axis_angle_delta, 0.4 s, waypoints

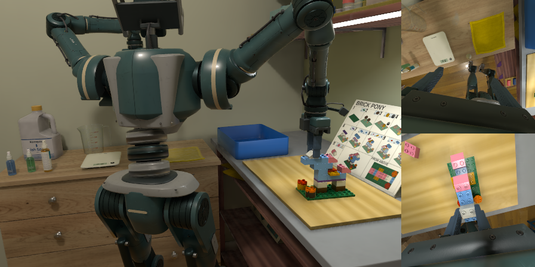R 162 -485 157, 1 1 -100, -91 -43 -1, 30. L 380 260 402, 0 0 -100, 0 -100 0, 110. Base. Camera -897 -471 465, 92 32 -23, 32 -95 -4

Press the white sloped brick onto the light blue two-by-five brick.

right position: 0.0 0.0 0.2; rotation: -0.89 -0.44 -0.14 0.1; gripper: 4.0
left position: 0.0 0.0 0.0
base: 0.0 0.0 0.0
